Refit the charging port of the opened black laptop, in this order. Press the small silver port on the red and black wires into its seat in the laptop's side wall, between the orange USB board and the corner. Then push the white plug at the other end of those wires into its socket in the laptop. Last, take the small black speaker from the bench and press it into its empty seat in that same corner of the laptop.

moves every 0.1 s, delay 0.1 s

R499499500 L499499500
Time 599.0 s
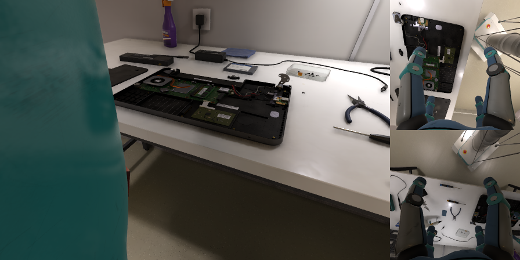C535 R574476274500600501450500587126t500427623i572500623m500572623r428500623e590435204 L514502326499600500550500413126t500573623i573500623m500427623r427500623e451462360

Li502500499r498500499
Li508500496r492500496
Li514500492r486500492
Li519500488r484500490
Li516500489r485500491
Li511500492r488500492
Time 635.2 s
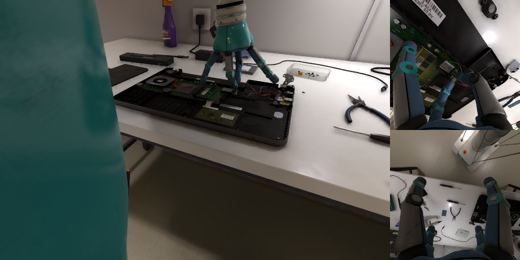C535 R574476274500600500450500587126t500427623i572500623m500572623r428500623e590435204 L527548360516598491543502590007t500510623i586500616m500490623r412500615e447491358

L500505499501501507500i502500499r498500498
L500504499501500507500r501500500
L500502499501500504500i501500499
L500500500t500497498
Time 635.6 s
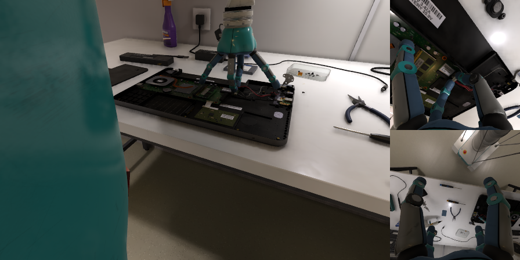C535 R574476274500600500450500587126t500427623i572500623m500572623r428500623e590435204 L528550360506599491543505590007t500510624i589500614m500490623r411500614e452492358

Lm500504499
hold
hold
L500499500498500502500m500505498
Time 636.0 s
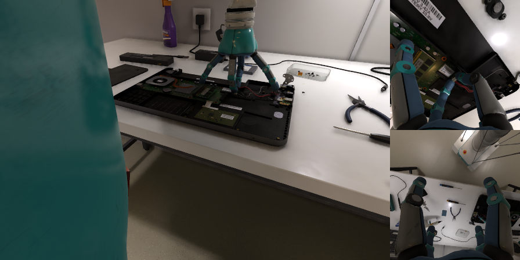C535 R574476274500600500450500587126t500427623i572500623m500572623r428500623e590435204 L528550360506599491543505590007t500510623i589500614m500490623r411500614e452492358

L500500501496501504500i500500501r500500501
L499500501498501505500
L499500500501500505500i499500501r501500501
L498499500503500504500i499500500r500500499
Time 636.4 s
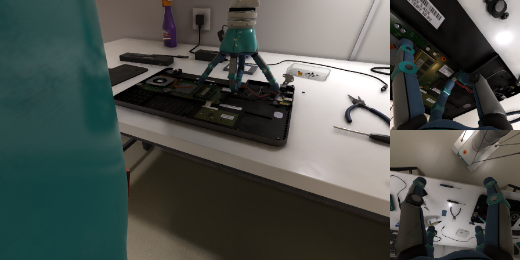C535 R574476274500600500450500587126t500427623i572500623m500572623r428500623e590435204 L527550360500599489544510589007t500510623i590500614m500490623r410500614e456493359

L499499500504500503500i501500499r498500498
L498499500504500503500i500500499m500504498r501500500
L498499499504500503500
L499499499504500503500
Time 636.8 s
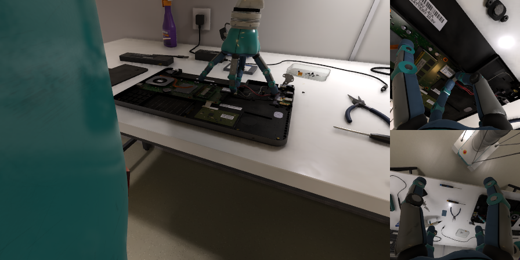C535 R574476274500600500450500587126t500427623i572500623m500572623r428500623e590435204 L527550360495600494543508590007t500510623i589500614m500490623r411500614e457493359

L499499500504500503500
L498499500
hold
L498499500
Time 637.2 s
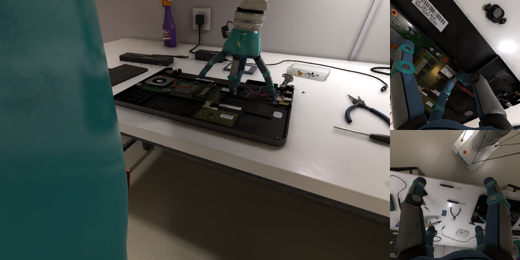C535 R574476274500600500450500587126t500427623i572500623m500572623r428500623e590435204 L527550360492600498543505590007t500510623i588500614m500490623r412500615e458493359

hold
hold
hold
L498499500
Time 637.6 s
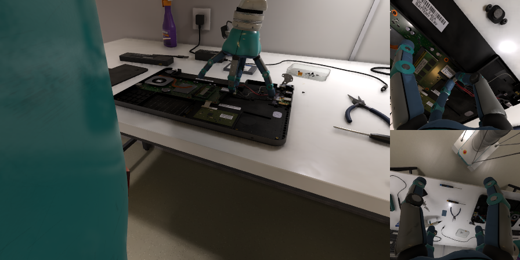C535 R574476274500600500450500587126t500427623i572500623m500572623r428500623e590435204 L526550360492600498543505590007t500510623i588500614m500490623r412500615e458493359

hold
L498500500
L498500500
L498500500
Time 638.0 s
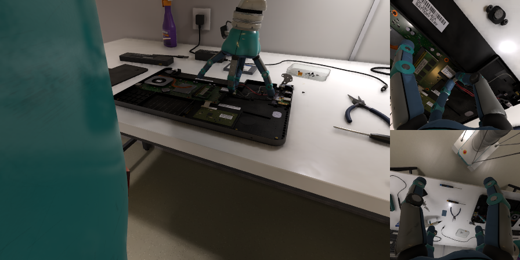C535 R574476274500600500450500587126t500427623i572500623m500572623r428500623e590435204 L526550360492600498543505590007t500510623i588500614m500490623r412500615e458493359

hold
hold
L499498500499500498500
L499496500497500495500t500497499i501500500m500504498r499500500
